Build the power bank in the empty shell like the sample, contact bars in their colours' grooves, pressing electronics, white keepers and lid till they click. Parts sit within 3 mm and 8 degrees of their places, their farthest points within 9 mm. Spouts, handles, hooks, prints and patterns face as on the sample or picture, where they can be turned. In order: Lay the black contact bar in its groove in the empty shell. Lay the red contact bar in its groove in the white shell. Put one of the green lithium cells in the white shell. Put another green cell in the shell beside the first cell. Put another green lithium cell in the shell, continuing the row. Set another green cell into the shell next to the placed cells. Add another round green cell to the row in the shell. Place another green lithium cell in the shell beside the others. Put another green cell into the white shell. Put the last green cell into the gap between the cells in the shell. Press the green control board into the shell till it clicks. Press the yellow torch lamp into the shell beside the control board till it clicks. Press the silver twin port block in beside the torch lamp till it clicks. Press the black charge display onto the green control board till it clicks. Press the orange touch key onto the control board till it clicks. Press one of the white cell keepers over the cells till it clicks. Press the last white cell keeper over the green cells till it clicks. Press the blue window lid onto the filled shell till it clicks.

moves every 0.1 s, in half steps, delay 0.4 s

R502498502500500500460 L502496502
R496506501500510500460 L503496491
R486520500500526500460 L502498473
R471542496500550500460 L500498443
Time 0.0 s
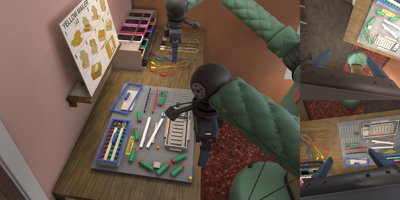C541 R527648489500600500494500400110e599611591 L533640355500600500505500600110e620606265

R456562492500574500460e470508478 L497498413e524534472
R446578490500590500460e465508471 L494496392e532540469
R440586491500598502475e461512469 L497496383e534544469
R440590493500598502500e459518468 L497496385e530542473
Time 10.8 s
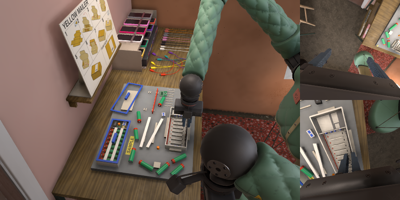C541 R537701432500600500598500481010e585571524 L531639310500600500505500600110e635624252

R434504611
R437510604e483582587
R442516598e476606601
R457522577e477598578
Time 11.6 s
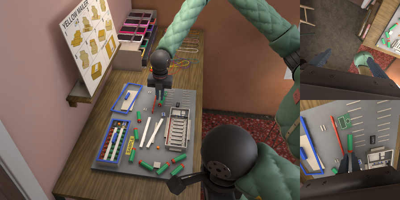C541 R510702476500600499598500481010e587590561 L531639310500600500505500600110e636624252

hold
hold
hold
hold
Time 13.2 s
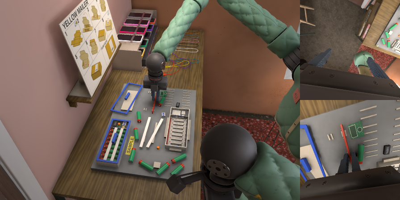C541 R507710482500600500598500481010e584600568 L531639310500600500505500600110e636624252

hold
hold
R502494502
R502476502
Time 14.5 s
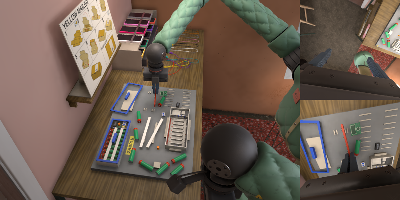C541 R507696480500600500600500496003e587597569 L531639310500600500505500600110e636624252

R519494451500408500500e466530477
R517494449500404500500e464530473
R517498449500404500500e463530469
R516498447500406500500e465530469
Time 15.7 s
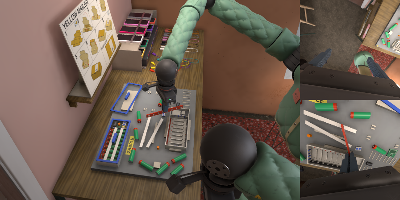C541 R516696447499600502459498591003e572609557 L531639310500600500505500600110e636624252

R513508464500434502500
R509506478500458502500
R507506491498478500500
R504506499
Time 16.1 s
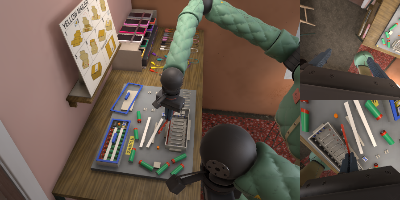C541 R520698435497600501411497545003e567614551 L531639310500600500505500600110e636624252

R500504502500500500500
hold
R502498502
hold
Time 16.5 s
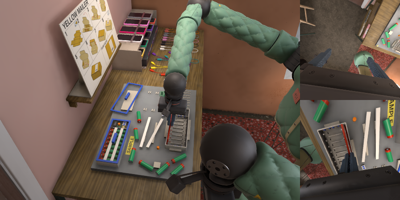C541 R521700431496600500402496519003e564618548 L531639310500600500505500600110e636624252

hold
hold
R502504502
R500510500
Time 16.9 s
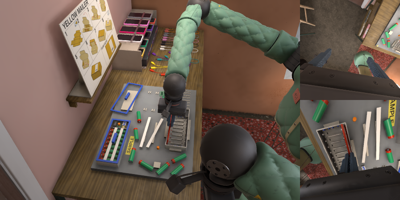C541 R521701431496600501402496519003e564619548 L531639310500600500505500600110e636624252

R500514500
R500514502
R498514502
R496512503
R496508503
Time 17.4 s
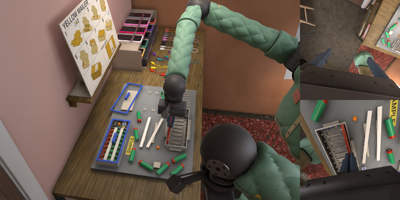C541 R521702431496600501402496519003e563619548 L531639310500600500505500600110e636624252

R498504502
hold
R502498502
hold
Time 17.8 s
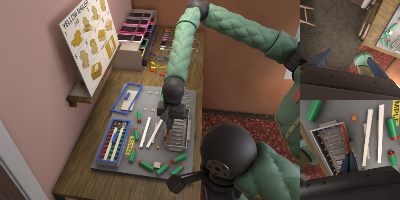C541 R520706431496600501402496519003e562621547 L531639310500600500505500600110e636624252

hold
R502496502500500500510
R502496502500500500507
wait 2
R502494502
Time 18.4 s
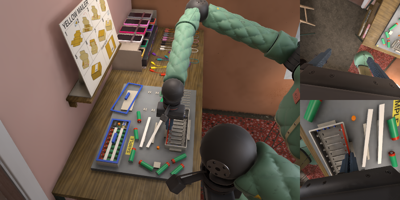C541 R520707431496600501402496519003e562622547 L531639310500600500505500600110e636624252

R502490502
R498488502500500498500
R495492505499498494500
R493502505497498492500
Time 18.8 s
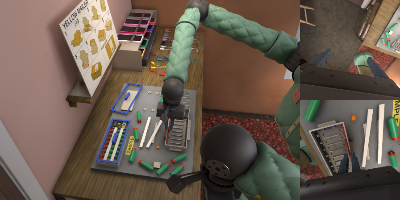C541 R520706431496600501402496519010e562622547 L531639310500600500505500600110e636624252

R497512505497500496500
R500516502e492510487
R502518502
L504496501
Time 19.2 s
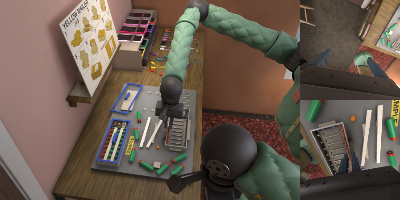C541 R519705431499600500402499518010e562622547 L531639310500600500505500600110e636624252

R502502502
R502498502
hold
hold
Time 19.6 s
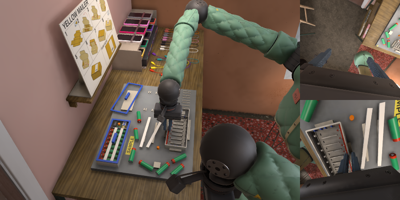C541 R518708431500600499402500518010e562624547 L531639310500600500505500600110e636624252

hold
R502480502500500500511
R504464497500504500500
R509460476500518500500
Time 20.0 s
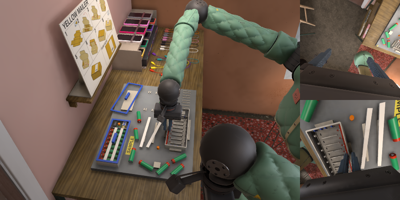C541 R518708431500600500402500518010e562624547 L531639310500600500505500600110e635624252

R516468447500536500500
R524480414500560500500
R528488389500578500500e475468386
R531498382500582500500e478470376
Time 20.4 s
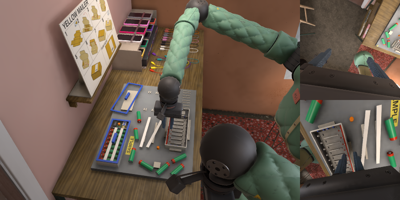C541 R518704431500600500402500521021e562622547 L531639310500600500505500600110e636624252

R532506388500578500500
R524512418500560500500
R515514451500538502500
R507510481498518502500
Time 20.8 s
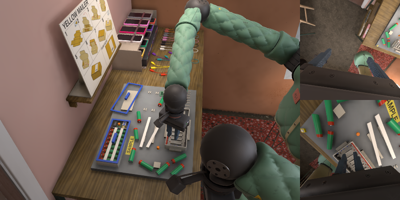C541 R523701411500600500422500563021e559615532 L531639310500600500505500600110e636624252

hold
hold
hold
hold
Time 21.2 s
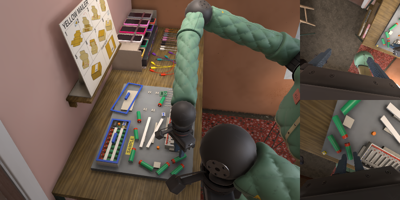C541 R527704395500600500452500588021e557611513 L531639310500600500506500600110e635624252

hold
R502512502
R502524502
R502530502
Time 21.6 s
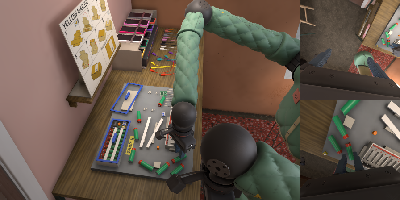C541 R527704395500600500452500588021e557612513 L531639310500600500505500600110e635624252

R502522502
R502514502
R502506502
R502502502
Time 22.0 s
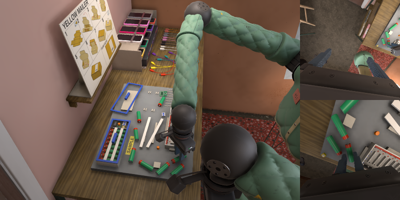C541 R527708394500600500452500588021e556613512 L531639310500600500505500600110e635624252

hold
hold
hold
R502496502500502500497
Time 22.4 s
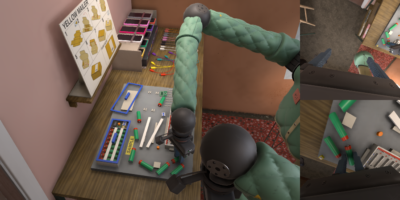C541 R527711394500600500452500588021e555615512 L531639310500600500505500600110e635624252

hold
R502496502500500500500
R500498502500498500497
hold
R503498504500500500497
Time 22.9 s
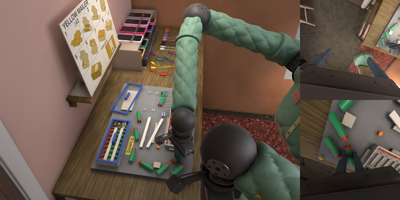C541 R527711394500600500453500588021e555615512 L531639310500600500505500600110e635624252

R503484504
R502462502
R503444504498504498500
R503442508495508497500
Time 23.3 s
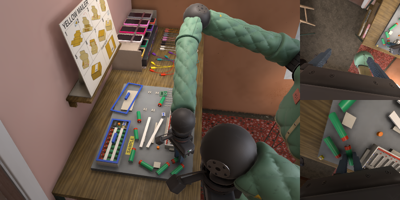C541 R527711394500600500452500588017e555615512 L531639310500600500505500600110e635624252

R499454520483522494500
R498478539468544489500e507524590
R496496555452564487500
R495504563444572492500
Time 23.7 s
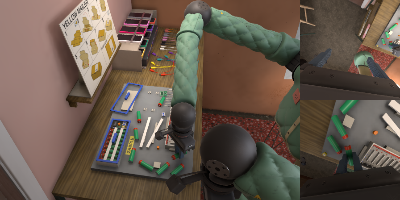C541 R527703395501600499454501589017e556613513 L531639310500600500505500600110e635624252

R496510557449566495500
R500516538464546499500
R501516520478528501500
hold
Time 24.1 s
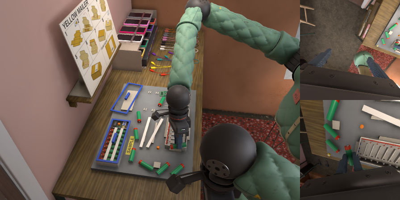C541 R526700403502596472489528595017e560615532 L530639310500600500506500600110e635624252

hold
hold
hold
hold
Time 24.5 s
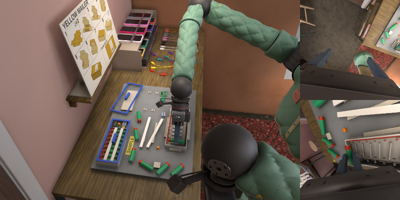C541 R526703410491587451517550585017e566620553 L531639310500600500505500600110e636624252

hold
R502506502
R502514502
R502518502
